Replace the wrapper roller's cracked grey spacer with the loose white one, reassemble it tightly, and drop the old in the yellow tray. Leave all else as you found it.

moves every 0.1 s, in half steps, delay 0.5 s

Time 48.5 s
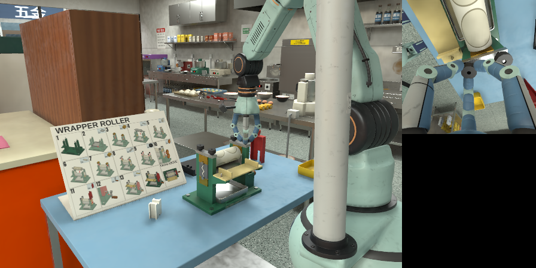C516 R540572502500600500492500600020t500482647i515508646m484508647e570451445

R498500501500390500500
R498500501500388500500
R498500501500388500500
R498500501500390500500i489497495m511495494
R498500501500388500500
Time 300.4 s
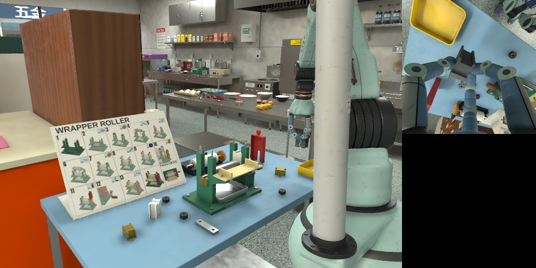C516 R603582534500600498425499434015t500469646i509505642m498505644e590462469

R520560513
R507548504
R500528500m508484491
hold
hold
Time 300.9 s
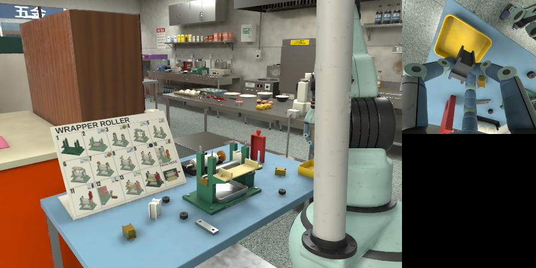C516 R618596542500600497425498434015t500469646i509505642m498505644e600474481

hold
R500514500
R502530500
R502538500
R500536500
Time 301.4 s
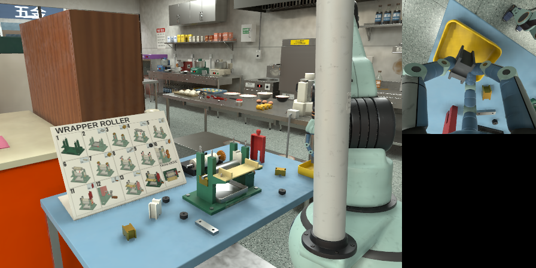C516 R618601542501600497425499434015t500469646i509505642m497504644e601478484

R500528500
R500522500t500512496i494496496m509491493
Rt500504499i498499499m502496498
Rt500499500i501501500m499500500
Rt500497500i502501500m497501500
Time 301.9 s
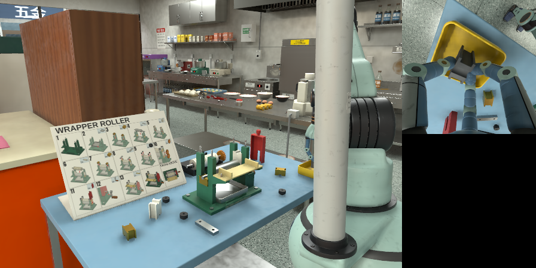C516 R618609542501600497425499434015t500469646i509505642m497504644e601482488

R500502500t500495500i504502500m495502500
Rt500484500i519511503m472514501
Ri520511504m468515501
Rt500493500i517510503m476511501
Rt500504500i509505501
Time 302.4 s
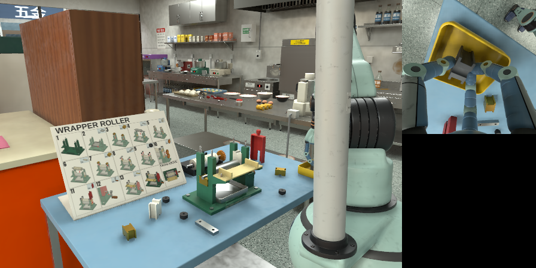C516 R619611542501600497425499434020t500466646i511507642m496506645e602484489

Rt500508500i505503500
hold
hold
hold
Rt500501500
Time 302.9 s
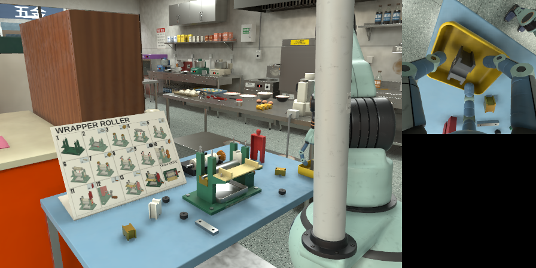C516 R619611542501600497425499434064t500454646i531518646m467519646e602484489

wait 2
R500474500t500501500i499499500m501499500
R500446500t500506499i493496499m507496499
R500414500498504500500t500501500i499499500m501499500
R500394500496508499500t500507498i491495498m509495498
R495384497496510501500t500499501i501501501m499501501
R485386492496510501500t500505499i493496499m507496499
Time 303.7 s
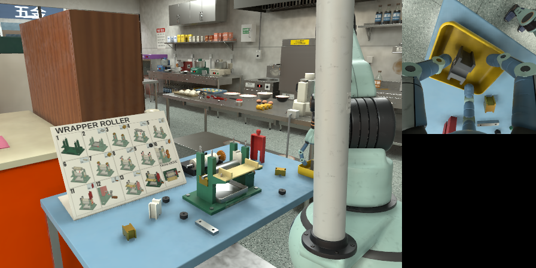C516 R619611542501600497425499434062t500461646i534519646m466520646e601483488

R469394484496510501500t500499501i503502501m497502501
R447408473494512501500m498501501
R423428461492512500500t500498501i504502501
R407448451492512500500
R396468446494514501500
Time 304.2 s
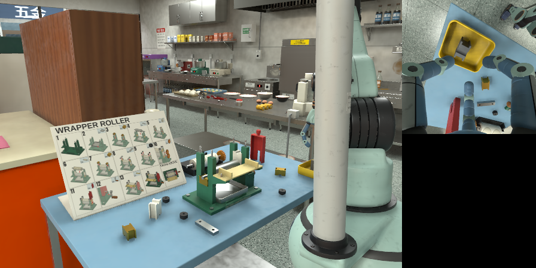C516 R618585542500600496421498439050t500466646i528516646m472516646e598469476

R392484443493514502500
R390492443491514502500
R388494442491516502500
R388496442492516500500
R391496441492516500500
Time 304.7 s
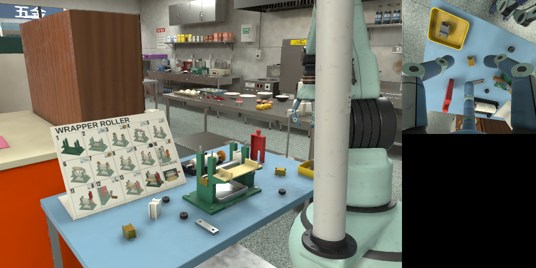C516 R599564532500600491415495448053t500465647i530517646m470517647e588458462

R390496443491516502500
R388496442491518502500
R388498442492516500500
R387496440490516500500
R389496440490518500500
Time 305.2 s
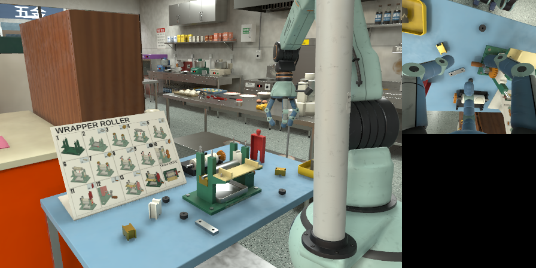C516 R570562516499599485408493461053t500465647i530517646m470517647e578453452

R388496442492518500500
R388496442492516500500
R386498442490516500500
R388498442490516500500
R388496442492516500500
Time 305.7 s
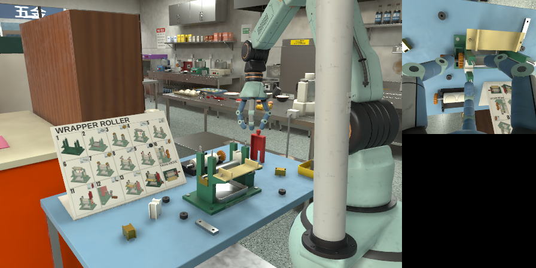C516 R537560498497597477403492478053t500465647i530517646m470517647e570452447

R389496440492516500500
R387498440492516500500
R390502443492516498500
R388508442492514498500
R396524446492514500500
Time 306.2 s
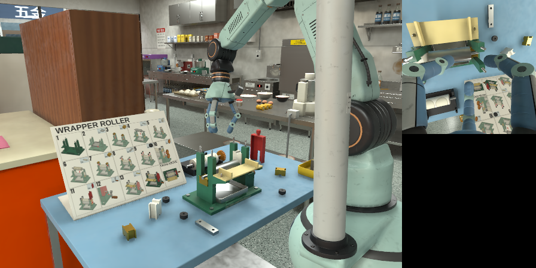C516 R510559484495596472401493492053t500465647i530517646m470517647e560454446

R405542450492514500500
R422564458492512500500
R442584469494510499500
R463606481494510499500
R480618491494512499500
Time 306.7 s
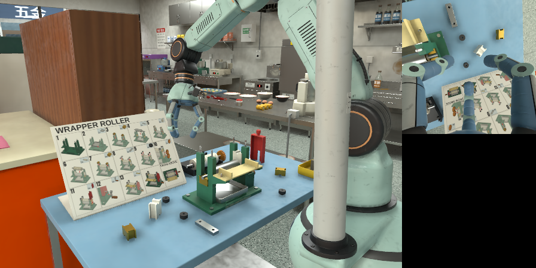C516 R481559469494594466400495506053t500465647i530517646m470517647e546461446

R495618497494510499500
R500604500496508501500
R500578502498506501500
R500558500500504500500
R500530500
